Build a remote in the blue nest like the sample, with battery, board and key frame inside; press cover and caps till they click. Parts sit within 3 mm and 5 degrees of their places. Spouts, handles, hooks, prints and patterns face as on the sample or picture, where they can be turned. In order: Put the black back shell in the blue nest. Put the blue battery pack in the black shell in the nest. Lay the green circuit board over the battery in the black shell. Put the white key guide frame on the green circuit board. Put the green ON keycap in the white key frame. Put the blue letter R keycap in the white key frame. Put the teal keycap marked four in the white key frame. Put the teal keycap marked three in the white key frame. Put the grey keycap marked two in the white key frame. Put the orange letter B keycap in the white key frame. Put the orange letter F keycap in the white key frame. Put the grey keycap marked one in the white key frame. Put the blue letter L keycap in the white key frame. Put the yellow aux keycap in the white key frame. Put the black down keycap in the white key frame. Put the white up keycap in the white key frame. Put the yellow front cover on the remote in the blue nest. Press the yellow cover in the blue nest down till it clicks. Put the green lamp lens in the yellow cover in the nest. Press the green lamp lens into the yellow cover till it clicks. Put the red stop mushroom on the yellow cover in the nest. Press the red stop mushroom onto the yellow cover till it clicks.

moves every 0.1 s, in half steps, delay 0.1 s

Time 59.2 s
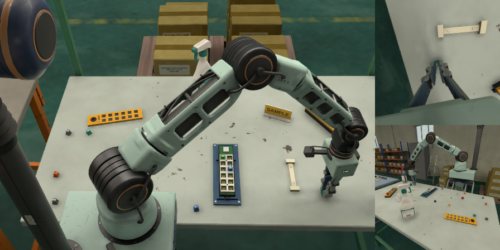C547 R593768427500600500486500599011e525642421

R500500500500500500497
hold
hold
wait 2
R500480500
R498458500500498500500
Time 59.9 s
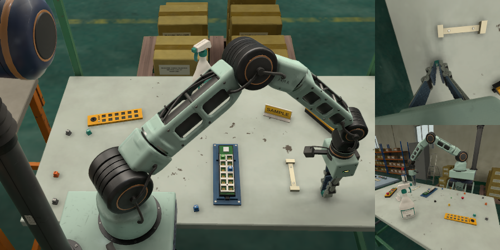C547 R593768427500600500486500599011e525642421

R488436502500484500500e473460498
R474426502500470500500
R446438504500458500500
R422460505500450502500
R408482505498448502500
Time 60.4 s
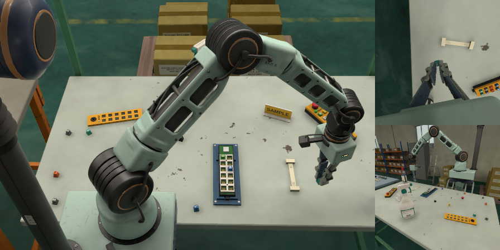C547 R584752428500600501462499593011e517629419

R404494505498448500500
R402500506500448500500
R402502506500448502500
R402500506498448502500
R404500507498448502500
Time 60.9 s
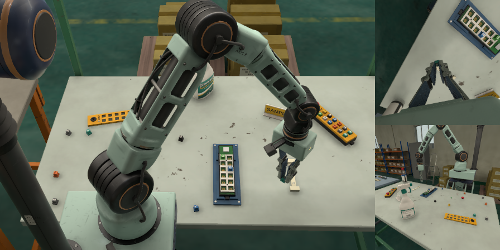C547 R560751429500600501426500567011e503615414

R404500505500448502500
R402500504500446502500
R404504505500448502500
R408512507498452502500
R428528504498464502500
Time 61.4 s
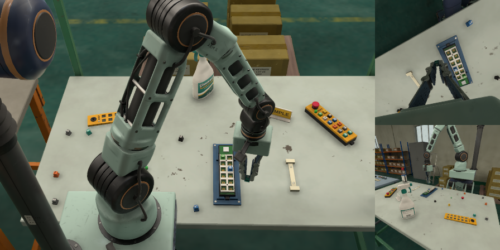C547 R531751431500600500402500518011e491607409

R450542503500478502500
R476542501
R492528501
R500516500500500500500
R502508500
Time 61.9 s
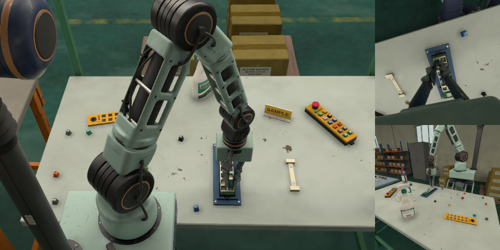C547 R522760431499600500400499504011e493609412

hold
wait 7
R500502500
R500506500
R500506500
R500508500
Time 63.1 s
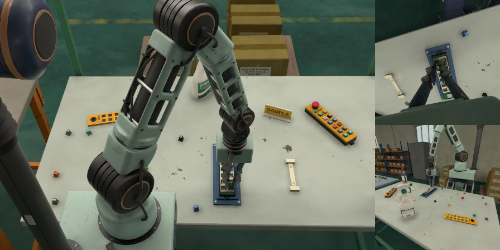C547 R522761431499600500400499504011e494610413

R500508500
R500508500
R500504500500500500505
hold
hold
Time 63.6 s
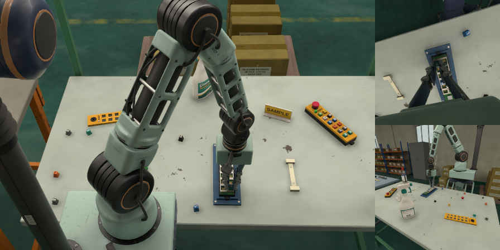C547 R522763431499600500400499504014e496611414

hold
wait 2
R500482500
R494462503500500500513
R475448512500498500500
R451450525500494500500
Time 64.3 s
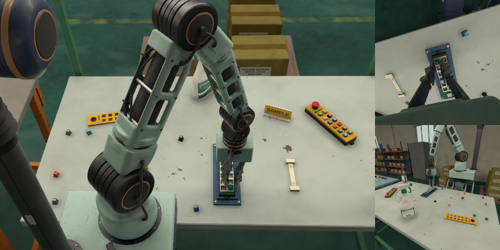C547 R522759432499600500400499504016e492608412

R427468541500490500500
R410488549500486500500
R405498554500482500500
R403500554500482502500
R403500554500482502500
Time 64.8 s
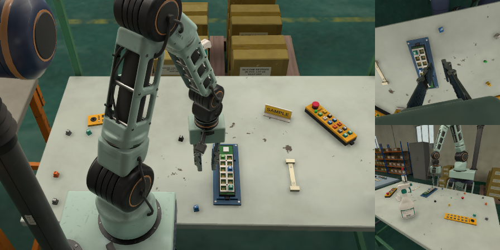C547 R502751442500600500400500493029e477603412

R400500552500482502500
R400500552500482502500
R403500554500480502500
R403500554502480502500
R402500552502482502500
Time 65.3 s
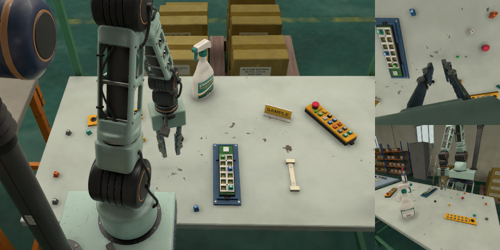C547 R475751457500600499403500476029e465603418

R401498554500482502500
R405500554500482502500
R403500554500482502500
R403500554502482500500
R404500552502482500500
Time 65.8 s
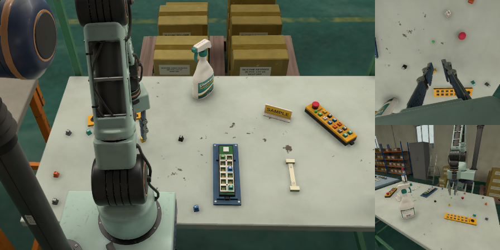C547 R451751470500600499408499461029e455607426

R402500552500482502500
R403500554500482502500
R403502554502480502500
R404504552502482502500
R408512549500484502500
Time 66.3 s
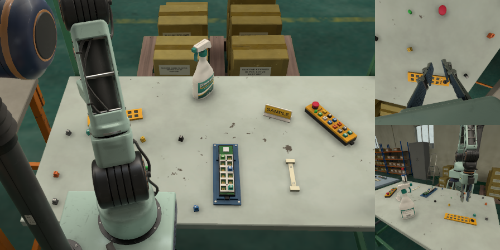C547 R425751485500600499416500445029e443614435

R425532541500488500500
R451548527502492500500
R474546516
R491536507
R500524500
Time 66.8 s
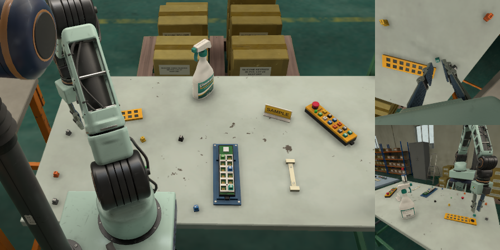C547 R405760496501600499423500436029e433625444

R502510500
R502504500
hold
hold
hold
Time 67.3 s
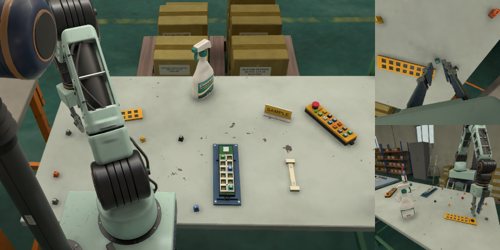C547 R405763496500600500423500436029e433627446

hold
R500510498
R500520498
R500524498498498500500
R500518500
R500510500
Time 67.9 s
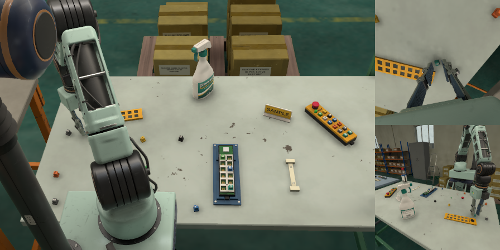C547 R405767495500600499424500436029e432629447

hold
hold
R500500500500500500480
hold
hold
hold
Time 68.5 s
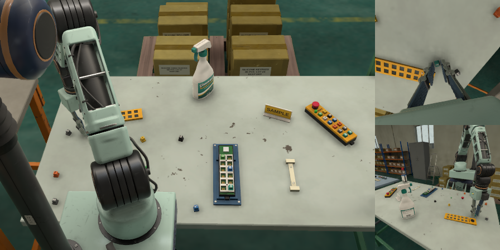C547 R405768495500600499424499435016e432630448

R500500500500500500497
hold
R500500500500500500497
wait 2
R500480500
R502458500
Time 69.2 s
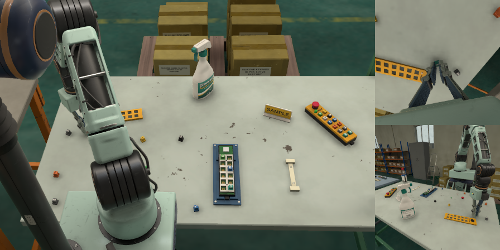C547 R405768495500600499424499435010e432630448

R508436497502498500500
R519426489500494500500
R545434474500488500500
R571458460498484500500
R584480452498482500500
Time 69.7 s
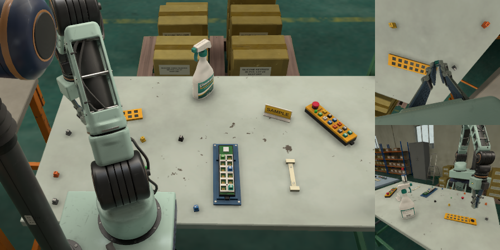C547 R409753493500600500427500432010e438619439

R588494449500480500500
R590500447500480500500
R588500449498482498500
R590500449498480498500
R588500449498480500500
